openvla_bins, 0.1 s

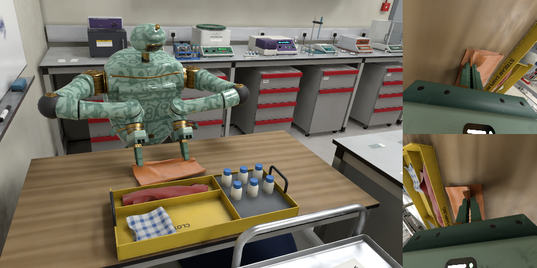R -238 113 1144, 15 98 -11, -47 17 86, 6. L -65 98 1241, 16 98 -11, 50 -18 -85, 3. Base. Camera 1462, 5 -90 -44

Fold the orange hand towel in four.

127 129 130 128 128 128 11 127 127 129 128 128 128 8 128 128 128
